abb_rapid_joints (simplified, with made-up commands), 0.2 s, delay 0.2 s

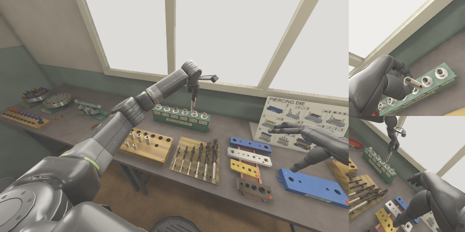R joints 90 85 -78 136 -101 42 -149, 387 -209 313, 24 29 -93, 81 46 36, 96, tips 15 -12 123, 21 106 124, 4 106 125, -13 107 122, -28 104 102. L joints 78 19 -57 66 41 -82 40, 663 135 252, 1 0 -100, -100 -6 -1, 14, tips 15 -31 124, 23 -60 126, 6 -60 125, -10 -42 56, -22 -42 51. Torso joints 373. Base. Head 21 41. Camera 73 29 626, 70 28 -66, 36 -93 0
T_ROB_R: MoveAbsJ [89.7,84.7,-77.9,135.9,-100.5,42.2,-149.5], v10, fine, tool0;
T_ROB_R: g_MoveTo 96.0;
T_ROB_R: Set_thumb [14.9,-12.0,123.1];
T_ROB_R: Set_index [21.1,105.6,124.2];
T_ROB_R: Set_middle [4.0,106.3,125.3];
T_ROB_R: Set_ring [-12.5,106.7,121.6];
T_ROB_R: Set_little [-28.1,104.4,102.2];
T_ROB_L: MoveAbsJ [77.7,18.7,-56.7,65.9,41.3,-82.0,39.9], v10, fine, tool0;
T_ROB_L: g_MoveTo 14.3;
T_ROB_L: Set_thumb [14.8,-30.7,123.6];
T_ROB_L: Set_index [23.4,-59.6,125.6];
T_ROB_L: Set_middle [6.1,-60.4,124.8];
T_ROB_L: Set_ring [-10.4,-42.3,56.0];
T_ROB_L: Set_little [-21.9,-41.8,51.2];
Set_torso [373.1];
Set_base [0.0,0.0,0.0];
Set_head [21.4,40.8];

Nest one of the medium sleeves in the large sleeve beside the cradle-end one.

T_ROB_R: MoveAbsJ [89.7,84.7,-77.9,135.9,-100.6,42.2,-149.4], v10, fine, tool0;
T_ROB_L: MoveAbsJ [79.0,13.8,-57.1,56.1,40.0,-77.1,37.4], v200, fine, tool0;
T_ROB_L: g_MoveTo 0.3;
T_ROB_L: Set_thumb [16.9,-50.1,116.8];
T_ROB_L: Set_index [21.5,-48.9,121.7];
T_ROB_L: Set_middle [5.8,-51.6,120.9];
T_ROB_L: Set_ring [-10.6,-42.5,55.7];
T_ROB_L: Set_little [-21.6,-41.8,51.3];
Set_base [0.0,0.1,0.0];
Set_head [21.5,40.7];
